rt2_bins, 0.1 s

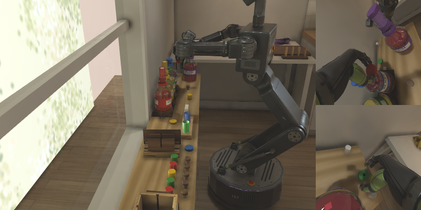R 599 -286 61, -1 17 -98, 86 -50 -10, 65, tips 15 7 124, 24 87 125, 6 87 125, -10 40 66, -21 40 59. L 535 -30 210, 20 11 -97, -72 69 -7, 35, tips 15 -20 124, 24 -70 126, 6 -70 125, -10 -41 58, -21 -40 53. Base. Camera -291 1777 825, 44 -79 -44, -88 -47 -4

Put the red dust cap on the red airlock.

0 128 128 128 128 128 128 82 128 128 128 128 128 128 128 128 128 128 128 128 128 128 128 120 141 140 126 128 133 203 128 128 128 128 128 128 128 128 128 128 128 128 128 128 127 128 128 128
